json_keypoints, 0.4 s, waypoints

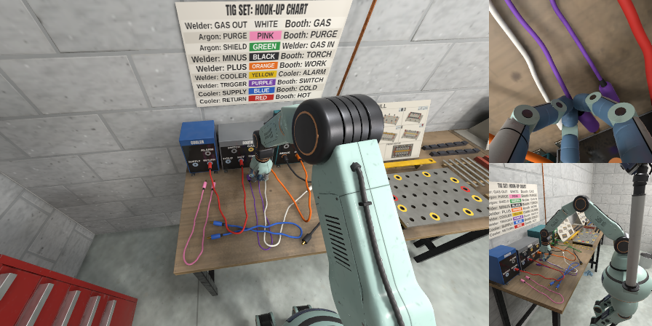R 560 59 44, 12 0 -99, 86 49 10, 0, tips 0 -5 147, 9 6 147, -6 3 148. Base. Head -8 46. Camera 52 199 685, 69 -10 -72, -14 -99 0
{"arm": {"points": [546.3, 59.1, 163.3, 551.8, 54.5, 43.1, 569.0, 64.4, 45.1], "thumb": [0.0, -4.8, 147.0], "index": [9.4, 6.4, 147.0], "middle": [-5.9, 2.6, 148.5]}, "base": [0.0, 0.0, 0.000], "head": [-0.138, 0.803]}

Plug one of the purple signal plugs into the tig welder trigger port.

{"arm": {"points": [522.4, 44.1, 219.7, 513.8, 29.5, 97.3, 564.4, 58.6, 104.4], "thumb": [0.0, 22.5, 127.4], "index": [-23.1, -13.3, 118.6], "middle": [29.3, -17.2, 115.6]}}
